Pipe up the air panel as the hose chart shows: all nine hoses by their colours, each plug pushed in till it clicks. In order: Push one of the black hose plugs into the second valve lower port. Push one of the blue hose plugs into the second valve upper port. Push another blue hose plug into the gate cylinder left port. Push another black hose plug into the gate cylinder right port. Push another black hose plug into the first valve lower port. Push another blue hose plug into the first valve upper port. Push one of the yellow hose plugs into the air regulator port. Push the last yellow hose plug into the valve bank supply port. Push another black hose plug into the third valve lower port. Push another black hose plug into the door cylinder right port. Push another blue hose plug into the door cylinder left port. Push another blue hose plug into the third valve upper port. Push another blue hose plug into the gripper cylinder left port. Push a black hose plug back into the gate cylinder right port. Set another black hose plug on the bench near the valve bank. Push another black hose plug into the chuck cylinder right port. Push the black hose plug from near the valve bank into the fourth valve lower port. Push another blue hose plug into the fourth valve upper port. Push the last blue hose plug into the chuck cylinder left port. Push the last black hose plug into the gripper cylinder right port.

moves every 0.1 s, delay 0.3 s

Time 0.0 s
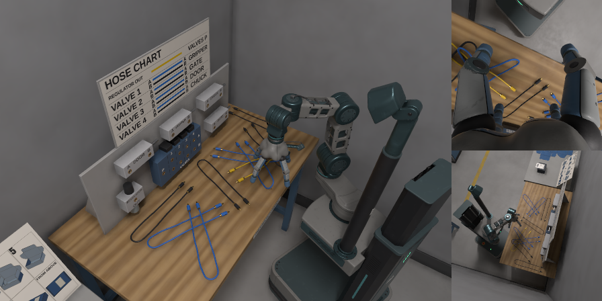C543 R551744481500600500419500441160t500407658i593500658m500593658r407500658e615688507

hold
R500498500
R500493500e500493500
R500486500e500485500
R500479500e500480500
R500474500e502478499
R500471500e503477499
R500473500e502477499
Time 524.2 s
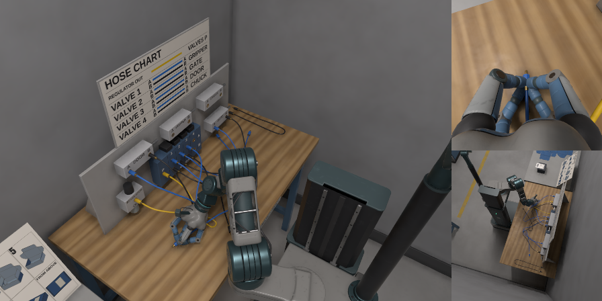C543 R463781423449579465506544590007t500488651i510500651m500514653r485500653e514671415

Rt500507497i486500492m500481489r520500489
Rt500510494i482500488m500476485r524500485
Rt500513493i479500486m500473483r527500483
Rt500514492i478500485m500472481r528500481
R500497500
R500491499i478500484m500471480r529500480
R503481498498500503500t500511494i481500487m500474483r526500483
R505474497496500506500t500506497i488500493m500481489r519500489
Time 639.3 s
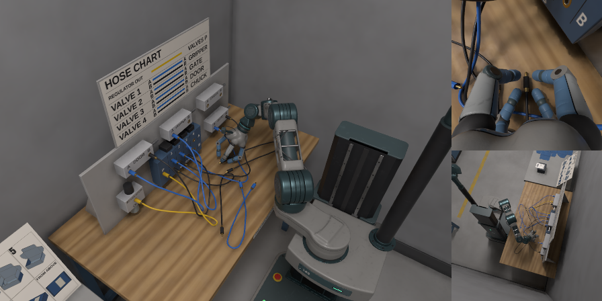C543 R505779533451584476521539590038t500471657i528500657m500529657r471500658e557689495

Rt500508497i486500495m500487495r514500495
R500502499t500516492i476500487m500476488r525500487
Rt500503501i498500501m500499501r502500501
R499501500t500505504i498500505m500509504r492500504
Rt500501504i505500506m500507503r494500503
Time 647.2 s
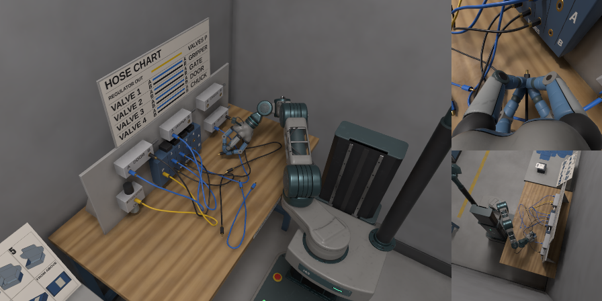C543 R506767533434567467511552585006t500490653i507500653m500515655r486500656e569695505

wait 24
R499505500502500496500
R498510499504500492500
R497514497506500489500
R498517498507500487500
R499517498505500489500
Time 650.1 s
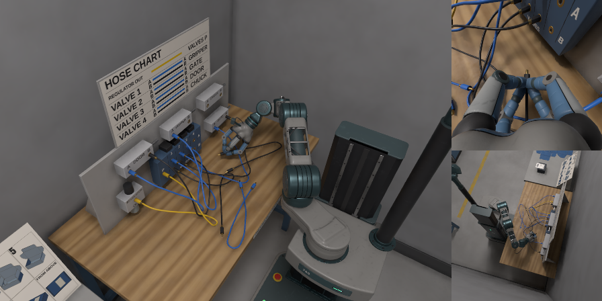C543 R506770533437571469513549586006t500490653i507500653m500515655r485500656e567693503

R500515499503500494500t500515491m500468478r533500477
R501510500501500497500t500508495i485500489m500477486r523500485
R500505500t500493501i505500500m500497497r503500496
Rt500483504i519500504m500511501r488500501
Rt500483504i520500505m500514502r486500501
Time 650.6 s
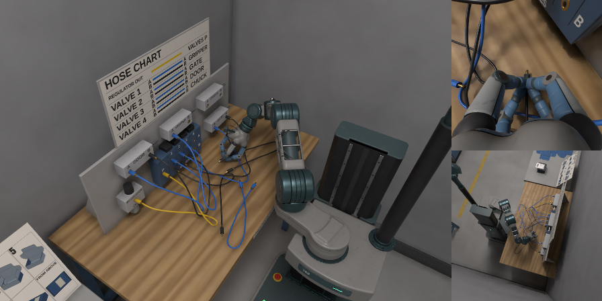C543 R506778533449582474520541589007t500489653i507500653m500515656r485500656e559690497

Ri516500504m500514502r486500502
Rm500511502r493500501
R500498500r499500501
R500496500r501500500
hold
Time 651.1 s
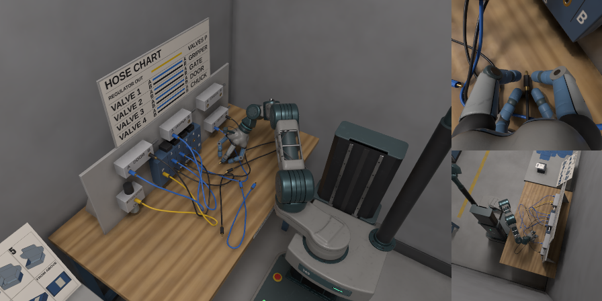C543 R506778533449582474520540589039t500472657i527500657m500530657r470500657e559690497

Rm500500501
Rm500499500
R500499500m500498500
Rm500497499
hold
R499500499m500497499
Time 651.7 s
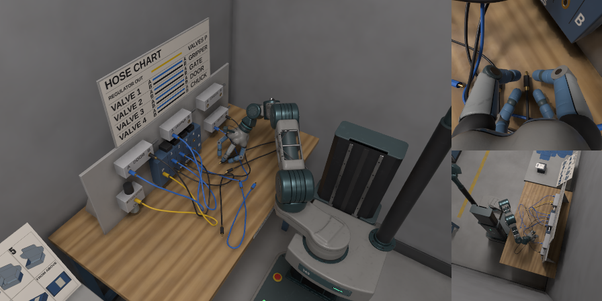C543 R506777533449582474520541589041t500472657i528500657m500532658r471500657e559690497

R494500497502499497500
R489500494504499494500
R484500491505499491500m500499500
R483500491505498489500
R486503493504498491500
R491506496503499495500
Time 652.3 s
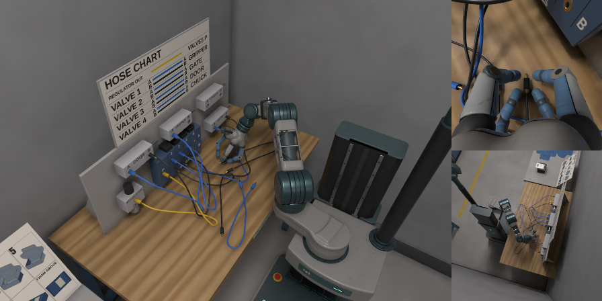C543 R502777531455587477522535591038t500472657i528500657m500529657r471500657e553686492

R501505501
R508503504500500501500
R512502507499500503500
R513501507498500503500
R511502506m500501500
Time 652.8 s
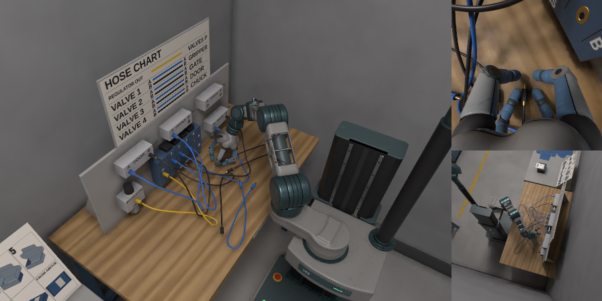C543 R500780529463591480523530593038t500471657i528500657m500528657r471500657e548685488

R509502504
R505504502m500502501
R503505501m500503501
Rr497500502
R501505500m500505502r496500502
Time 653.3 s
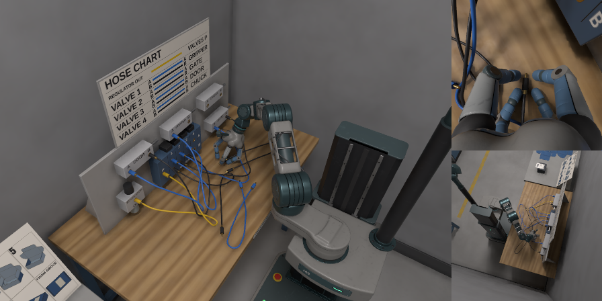C543 R504780532461589479521532592035t500471657i528500657m500526656r474500656e552687491

Rm500506502r495500502
Rm500507503r494500503
Rr493500503
Rm500508503r492500503
hold
R501504499m500509503r491500503
R502502499m500510504r490500504
R503501498
R503501498m500511503r489500503
Rm500510503r490500503
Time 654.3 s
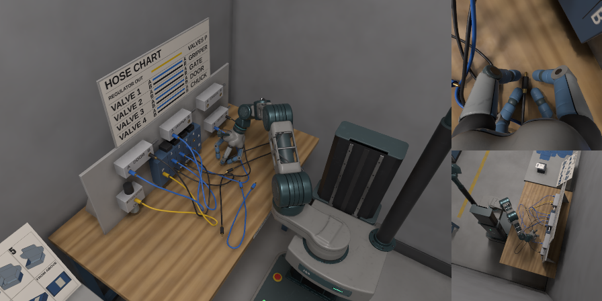C543 R505780532461589479521531593035t500471657i528500657m500526657r474500657e552687491

Rt500505500i494500500m500498501r502500501
Ri496500500m500497500r503500500
R501505499t500505498i490500496m500489496r511500496
Rt500513494i479500490m500477489r523500489
R500504499t500520490i469500482m500467481r533500481
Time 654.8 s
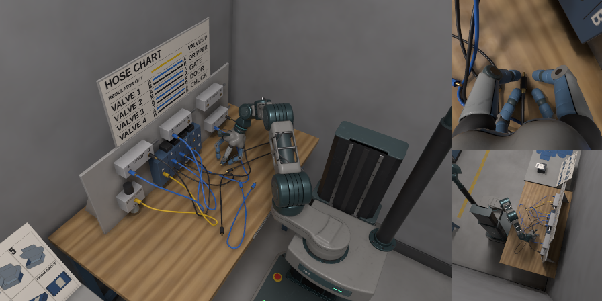C543 R505779532461589479522531592033t500475657i525500657m500527658r473500658e552686491

Rt500520489i471500481m500470480r530500480
R500500500500500501500t500513492i477500484m500473482r528500481
Rt500511494i480500487m500476485r525500484
Rt500506498i487500493m500483491r519500490
hold
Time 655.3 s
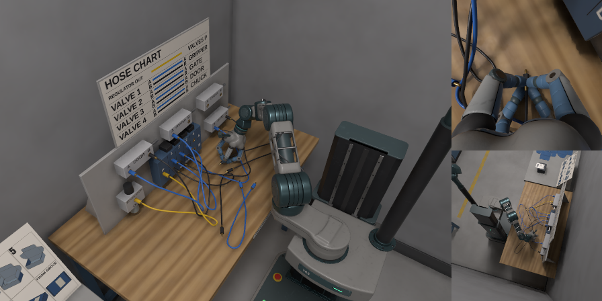C543 R505781531460589478522532592008t500487652i511500651m500514653r485500653e552687491

Ri486500492m500482490
Rt500507496i485500491m500481489r521500488
R500498500
R500493500t500508496
R501488500498500503500
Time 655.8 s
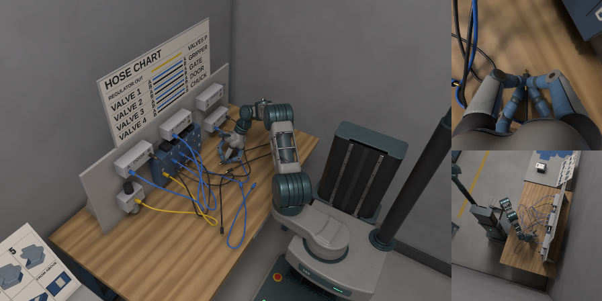C543 R505781531460589478521532592008t500487653i511500652m500514654r485500654e552687491

R502484501495500509500
R504483503493501513500t500509496i483500490m500479488r523500487
R504483503492500515500t500511494i480500487m500476485r526500484
R503484501492500515500t500513492i477500484m500472481r529500480
R503488501493500513500t500515491i475500482m500471479r531500478
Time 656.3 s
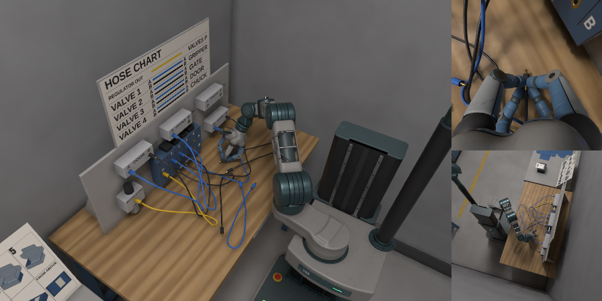C543 R506775532453585475519538591008t500487653i511500652m500514654r485500654e558688495

R503492500495500509500
hold
hold
hold
hold
